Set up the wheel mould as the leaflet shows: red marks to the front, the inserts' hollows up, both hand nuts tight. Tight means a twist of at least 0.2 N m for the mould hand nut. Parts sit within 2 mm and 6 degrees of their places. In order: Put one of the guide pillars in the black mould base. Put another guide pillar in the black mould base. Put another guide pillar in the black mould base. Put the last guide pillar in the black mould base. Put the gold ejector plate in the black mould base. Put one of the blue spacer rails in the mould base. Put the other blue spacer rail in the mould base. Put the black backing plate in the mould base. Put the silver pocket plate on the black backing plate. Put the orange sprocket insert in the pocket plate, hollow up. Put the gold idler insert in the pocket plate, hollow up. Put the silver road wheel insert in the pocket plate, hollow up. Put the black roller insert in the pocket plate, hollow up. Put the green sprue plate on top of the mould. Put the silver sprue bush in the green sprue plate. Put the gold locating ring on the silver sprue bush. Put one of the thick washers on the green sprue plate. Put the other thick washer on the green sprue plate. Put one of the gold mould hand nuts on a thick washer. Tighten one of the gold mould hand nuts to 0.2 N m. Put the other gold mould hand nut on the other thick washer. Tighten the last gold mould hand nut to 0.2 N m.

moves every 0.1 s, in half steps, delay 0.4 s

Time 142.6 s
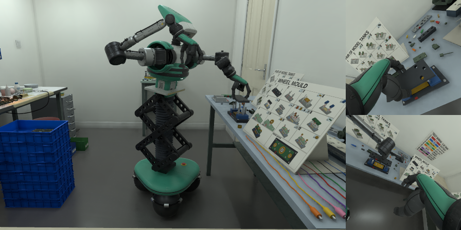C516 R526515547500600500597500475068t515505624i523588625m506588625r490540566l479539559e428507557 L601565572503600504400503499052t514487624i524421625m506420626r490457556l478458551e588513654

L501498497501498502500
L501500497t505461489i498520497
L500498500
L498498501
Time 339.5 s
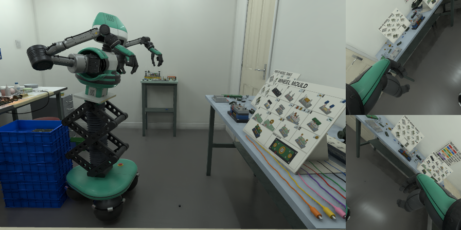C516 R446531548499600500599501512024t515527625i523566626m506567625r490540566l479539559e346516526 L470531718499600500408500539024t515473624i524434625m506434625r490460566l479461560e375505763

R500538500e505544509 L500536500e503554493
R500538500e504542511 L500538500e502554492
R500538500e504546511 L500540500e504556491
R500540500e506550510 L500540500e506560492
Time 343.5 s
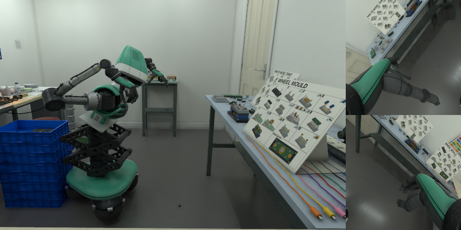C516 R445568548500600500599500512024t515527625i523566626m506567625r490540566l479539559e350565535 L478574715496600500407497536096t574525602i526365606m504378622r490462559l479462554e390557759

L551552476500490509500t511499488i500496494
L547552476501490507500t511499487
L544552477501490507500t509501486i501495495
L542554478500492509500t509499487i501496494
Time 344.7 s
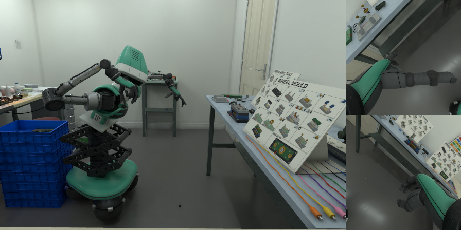C516 R445568548500600500599500512024t515527625i523566626m506567625r490540566l479539559e350565535 L507608701474596497405475516096t612506567i527357597m504378622r490462559l479462554e434561765

L508562493500490509500t503496485
L503562493500490509500t503495486
L498564495500492509500
L495566496500492509500
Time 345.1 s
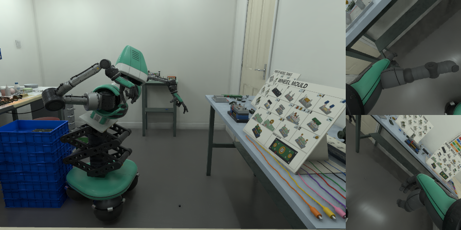C516 R445568548500600500599500512024t515527625i523566626m506567625r490540566l479539559e350565535 L510621698467594496406468510096t619501549i527357597m504378622r490462559l479462554e442553760

L492566498500490509500t500502498
L489566499501490507500
L485566499501490507500
L479568501500490509500
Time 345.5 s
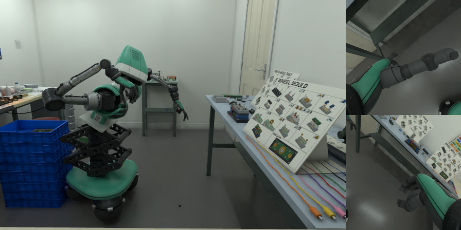C516 R445568548500600500599500512024t515527625i523566626m506567625r490540566l479539559e350565535 L510635697460592493408460503096t623494535i527357597m504378622r490462559l479462554e449551756

L477570502500490509500
L474570503500492509500
L471570506500492509500
L467572509500490509500
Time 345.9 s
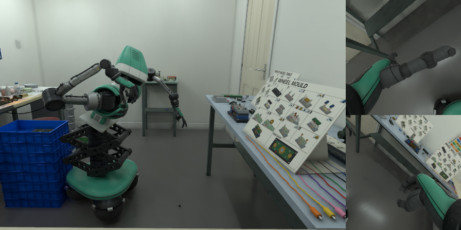C516 R445568548500600500599500512024t515527625i523566626m506567625r490540566l479539559e350565535 L507649696455589490411454497096t623492535i527357597m504378622r490462559l479462554e456552753

L463574509500490509500
L460574510501492507500
L455574512501492507500
L452576513500490509500
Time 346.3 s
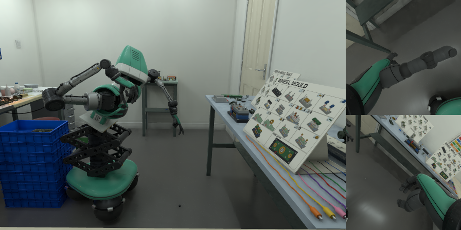C516 R445568548500600500599500512024t515527625i523566626m506567625r490540566l479539559e350565535 L500665697449585487415447491096t623493535i527357597m504378622r490462559l479462554e462556751

L447578515500490509500
L444578516500490509500
L440578518500490509500
L438578519502492510500
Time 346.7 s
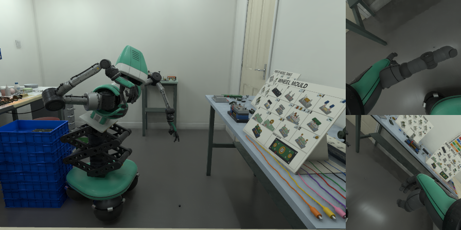C516 R445568548500600500599500512024t515527625i523566626m506567625r490540566l479539559e350565535 L491681698444581483420442485096t623494535i527357597m504378622r490462559l479462554e467563749

L433580519503492508500
L432580521501490507500
L437572521501492507500e502554492
L445560518499494506500e508544484
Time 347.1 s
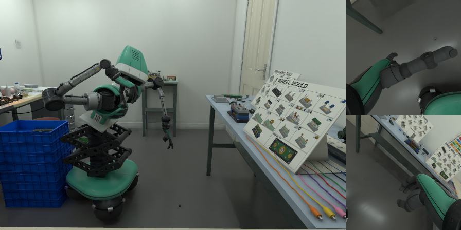C516 R445568548500600500599500512024t515527625i523566626m506567625r490540566l479539559e350565535 L478698701439576479426436480096t623494534i527357597m504378622r490462559l479462554e470574747

L458544513500494504500e507532486
R500500500 L471528510e509522486
L488512503500498500500e507508490
hold
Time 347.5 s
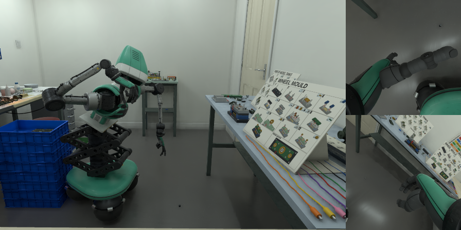C516 R445568548500600500599500512024t515527625i523566626m506567625r490540566l479539559e350565535 L464714704435572476432431475096t623494534i527357597m504378622r490462559l479462554e472585744

hold
hold
hold
hold
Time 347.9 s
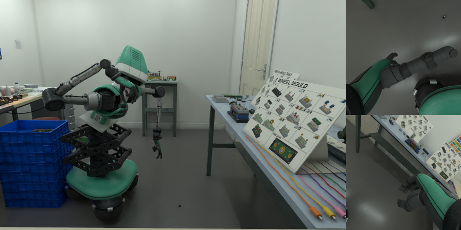C516 R445568548500600500599500512024t515527625i523566626m506567625r490540566l479539559e350565535 L458719705435571474434430474096t623494534i527357597m504378622r490462559l479462554e473588742

hold
L501500503
L507496514503500499500
L520492534507500494500
L531486557511498492500
L538482578514498489500e471472537
L541476595517496488500e457470548
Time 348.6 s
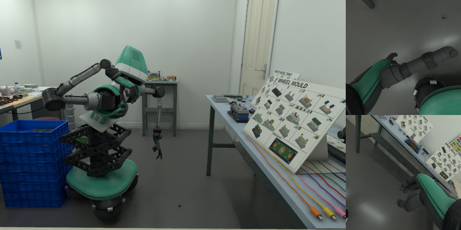C516 R445568548500600500599500512024t515527625i523566626m506567625r490540566l479539559e350565535 L459719707435572474434430473096t623495534i527357597m504378622r490462559l479462554e473588743

L537470608519494487500e446470554
L528466615521494488500e437472554
L513468612522492491500e425480555
L497474605519490493500e415490553
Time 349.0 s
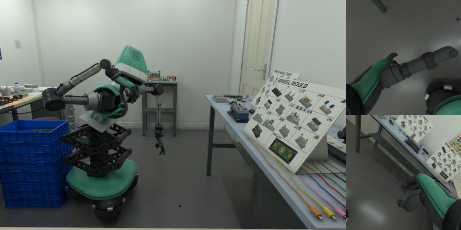C516 R445568548500600500599500512024t515527625i523566626m506567625r490540566l479539559e350565535 L466716723441578481429438465096t623495534i527357597m504378622r490462559l479462554e467582750

L478484589514488498500e409506548
L465494565510488502500e405520541
L454508536506490505500e404538530
L452522504499494506500e408556516
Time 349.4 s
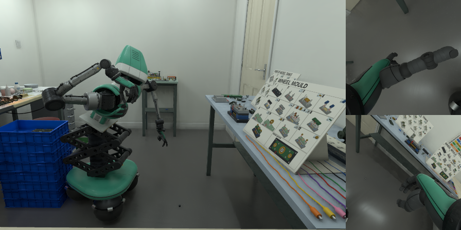C516 R445568548500600500599500512024t515527625i523566626m506567625r490540566l479539559e350565535 L469709747448585490428450452096t623495534i527357597m504378622r490462559l479462554e450577761

L453534473491496509500e415568506
L459542441486500511500e427580494
L467544416484502510500e440586483
L479540399481506508500e455584474
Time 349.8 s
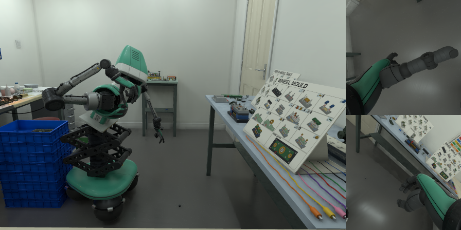C516 R445568548500600500599500512024t515527625i523566626m506567625r490540566l479539559e350565535 L460711756446583489433450445096t623495534i527357597m504378622r490462559l479462554e429585767

L491534392479510508500e469580468
L497528390480512506500e481574465
L504520398480512504500e489562466
L504512411483510503500e495550469
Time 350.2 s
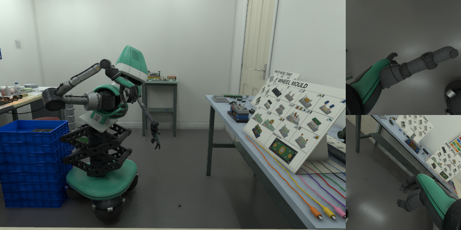C516 R445568548500600500599500512024t515527625i523566626m506567625r490540566l479539559e350565535 L454719738440578480436439453096t623495534i527357597m504378622r490462559l479462554e416603763

L506506430487508500500e499538475
L505502452491506500500
L503502475496504500500
L502500492
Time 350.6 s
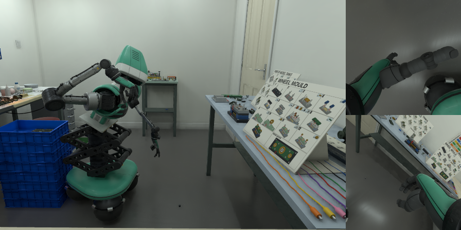C516 R445568548500600500599500512024t515527625i523566626m506567625r490540566l479539559e350565535 L455724716436572475435431468096t623495534i527357597m504378622r490462559l479462554e414617755

hold
hold
L486514498500496500500
L471534495500492500500
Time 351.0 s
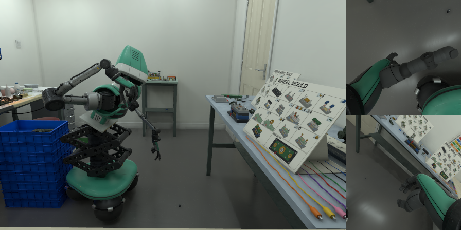C516 R445568548500600500599500512024t515527625i523566626m506567625r490540566l479539559e350565535 L456724710435572474434430473096t623495534i527357597m504378622r490462559l479462554e414621753

L453554491500486500500
L440568487500482500500
L433574486500482500500
L435574487498482499500
L433574488500482500500
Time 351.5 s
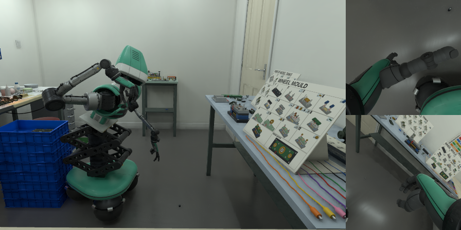C516 R445568548500600500599500512024t515527625i523566626m506567625r490540566l479539559e350565535 L453729709436572471435430471096t623495534i527357597m504378622r490462559l479462554e411623750

L433574486501482498500
L443564489501484498500
L451554490501486498500
L466540493501490498500
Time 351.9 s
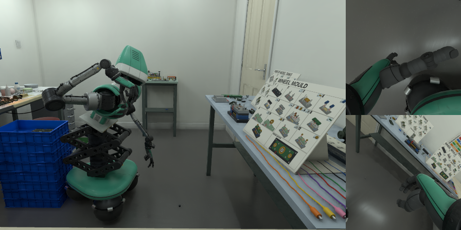C516 R445568548500600500599500512024t515527625i523566626m506567625r490540566l479539559e350565535 L439745705440571462440429463096t623495534i527357597m504378622r490462559l479462554e404630742

L476526495500494500500
L490512498
hold
hold
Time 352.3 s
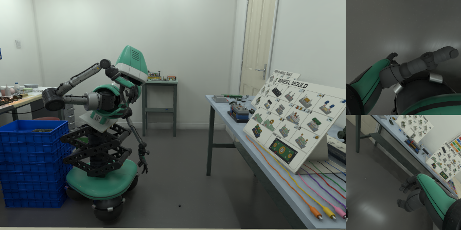C516 R445568548500600500599500512024t515527625i523566626m506567625r490540566l479539559e350565535 L428758702445571456444429456096t623495534i527357597m504378622r490462559l479462554e400635734

hold
B502500495
B508501482
L500500500 B515502465
